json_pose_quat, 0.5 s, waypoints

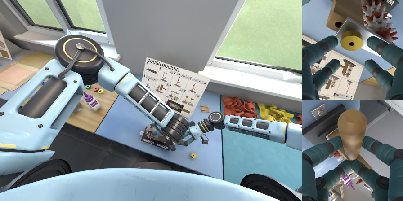R 291 -135 100, -29 77 -57, -74 20 64, 20, tips 19 -18 130, 19 18 131, -19 4 131, -19 -8 131. L 319 -38 187, 34 11 -93, -32 95 0, 36, tips 18 26 131, 19 -26 131, -19 -26 131, -19 26 131. Base. Camera 125 2 704, 56 4 -83, 6 -100 0
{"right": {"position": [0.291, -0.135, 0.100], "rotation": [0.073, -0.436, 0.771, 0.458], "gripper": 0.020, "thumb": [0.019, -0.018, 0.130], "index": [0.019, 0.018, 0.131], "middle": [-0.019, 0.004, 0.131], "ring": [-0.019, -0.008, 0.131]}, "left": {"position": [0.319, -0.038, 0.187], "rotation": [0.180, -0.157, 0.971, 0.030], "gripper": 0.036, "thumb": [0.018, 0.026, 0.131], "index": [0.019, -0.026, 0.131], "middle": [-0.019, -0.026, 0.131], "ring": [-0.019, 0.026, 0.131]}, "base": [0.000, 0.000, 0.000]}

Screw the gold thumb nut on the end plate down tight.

{"right": {"gripper": 0.005, "thumb": [0.019, -0.010, 0.128], "index": [0.019, 0.005, 0.126], "middle": [-0.019, -0.009, 0.124], "ring": [-0.019, 0.005, 0.125]}, "left": {"position": [0.307, -0.028, 0.193], "rotation": [0.139, -0.625, 0.760, 0.116], "ring": [-0.019, 0.025, 0.131]}}
